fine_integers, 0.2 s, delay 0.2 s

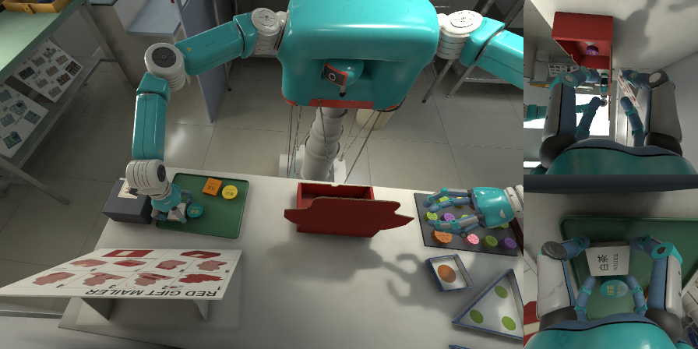R 534 -502 27, -2 0 -100, -69 72 1, 73, tips 0 -44 124, 41 0 123, 0 43 124, -42 0 123. L 558 165 187, 1 -75 -67, 65 51 -57, 46, tips 0 29 123, 29 0 123, 0 -30 123, -29 0 123. Base. Camera 815 -180 732, -52 -9 -85, -11 99 -4
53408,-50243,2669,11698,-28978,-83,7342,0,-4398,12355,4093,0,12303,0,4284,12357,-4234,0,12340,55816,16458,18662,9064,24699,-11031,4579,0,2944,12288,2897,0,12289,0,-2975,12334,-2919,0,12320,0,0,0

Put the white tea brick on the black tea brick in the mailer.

53393,-50256,2116,11688,-28995,-74,4828,0,-4330,12266,3619,0,12334,0,2938,12366,-3695,0,12372,55788,16472,18655,9065,24695,-11032,4566,0,2929,12284,2917,0,12292,0,-2968,12339,-2962,0,12320,0,0,-1
